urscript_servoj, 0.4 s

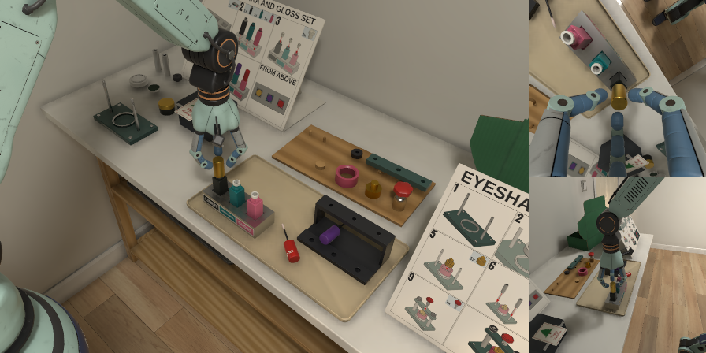R joints -12 27 105 -2 41 -104, 463 104 130, 0 0 -100, -46 89 0, 33, tips 0 -25 146, 21 13 147, -22 12 146. Torso joints 284. Base. Camera 50 -519 766, 48 55 -68, 76 -65 0
servoj([-0.2143, 0.4745, 1.8300, -0.0372, 0.7149, -1.8094])
rq_move(195)
set_thumb([0.000, -0.025, 0.146])
set_index([0.021, 0.013, 0.147])
set_middle([-0.022, 0.012, 0.146])
set_torso([0.284])
set_base([0.000, 0.000, 0.0000])

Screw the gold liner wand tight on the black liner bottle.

servoj([-0.2142, 0.4740, 1.8308, -0.0364, 0.7136, -1.5212])
rq_move(214)
set_thumb([0.000, -0.018, 0.146])
set_index([0.017, 0.010, 0.147])
set_middle([-0.018, 0.010, 0.146])
